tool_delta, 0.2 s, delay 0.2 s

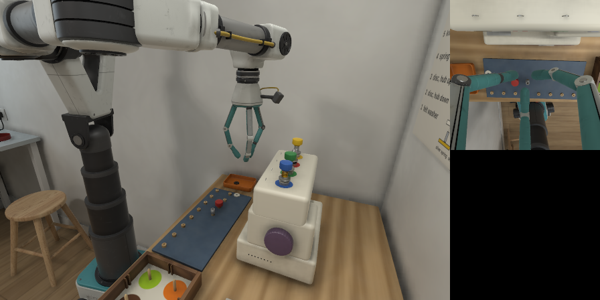R 58 263 632, 0 100 0, -81 0 -59, 24, tips 0 -19 199, 16 9 199, -16 9 199. Base. Camera 500, 0 36 93, 100 -1 0

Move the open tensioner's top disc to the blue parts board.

R568455425500500500501t500500500i499500500m501500500
